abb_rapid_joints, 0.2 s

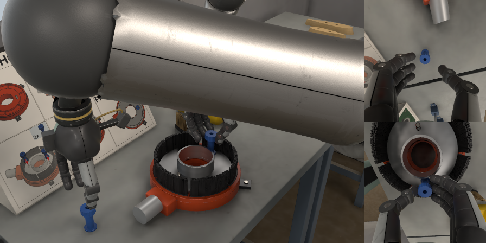R joints 119 11 -120 115 -57 17 -155, 427 -28 94, -2 0 -100, 97 -23 -2, 25, tips 0 -22 145, 23 18 147, 0 20 147, -23 19 147. L joints 113 40 -120 100 -72 14 115, 546 248 100, 1 0 -100, -84 55 -1, 44, tips 0 35 145, 23 -27 147, 0 -27 146, -23 -28 146. Torso joints 730. Base. Camera 121 671 593, 40 -75 -53, -88 -48 0
T_ROB_R: MoveAbsJ [119.2,11.4,-119.6,115.5,-57.2,17.2,-155.1], vmax, fine, tool0;
T_ROB_R: g_MoveTo 24.5;
T_ROB_R: Set_thumb [0.0,-22.3,145.4];
T_ROB_R: Set_index [23.0,18.0,146.7];
T_ROB_R: Set_middle [0.0,19.9,146.8];
T_ROB_R: Set_ring [-23.0,19.0,146.6];
T_ROB_L: MoveAbsJ [113.1,39.9,-119.6,100.3,-72.5,14.4,114.7], vmax, fine, tool0;
T_ROB_L: g_MoveTo 44.2;
T_ROB_L: Set_thumb [0.0,35.1,144.9];
T_ROB_L: Set_index [23.0,-27.0,146.6];
T_ROB_L: Set_middle [0.0,-26.9,146.5];
T_ROB_L: Set_ring [-23.0,-27.8,146.3];
Set_torso [729.9];
Set_base [0.0,0.0,0.0];

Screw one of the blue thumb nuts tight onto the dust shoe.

T_ROB_R: MoveAbsJ [120.1,10.4,-120.8,115.6,-55.9,17.1,-159.9], vmax, fine, tool0;
T_ROB_R: g_MoveTo 9.2;
T_ROB_R: Set_thumb [0.0,-20.1,144.8];
T_ROB_R: Set_index [23.0,17.5,146.8];
T_ROB_R: Set_middle [0.0,17.4,146.2];
T_ROB_R: Set_ring [-23.0,18.2,146.5];
T_ROB_L: MoveAbsJ [113.1,39.9,-119.6,100.2,-72.4,14.4,114.7], vmax, fine, tool0;
T_ROB_L: g_MoveTo 36.1;
T_ROB_L: Set_thumb [0.0,27.5,143.5];
T_ROB_L: Set_index [23.0,-21.6,145.6];
T_ROB_L: Set_middle [0.0,-21.7,145.5];
T_ROB_L: Set_ring [-23.0,-22.7,145.3];
Set_base [-0.1,0.0,0.0];
